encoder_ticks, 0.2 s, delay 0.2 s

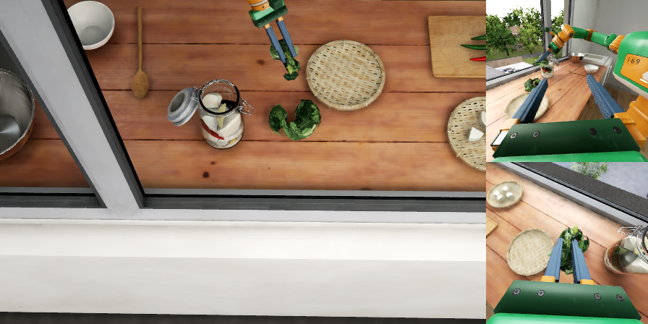R joints 126 74 -121 111 66 -60 -120, 481 -318 1033, 70 -11 -71, -26 -96 -11, 16. L joints 74 36 -61 47 -26 97 -77, 407 70 1100, -23 -97 -7, -96 22 15, 80. Torso joints 793. Camera 1080 -1009 2533, -29 26 -92, 69 72 -2
3487,2893,675,3307,2805,1370,688,16,2890,2457,1354,2580,1751,3153,1172,80,793

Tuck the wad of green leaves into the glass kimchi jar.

3575,2901,748,3087,2928,1200,488,15,2890,2458,1354,2580,1751,3152,1173,80,793
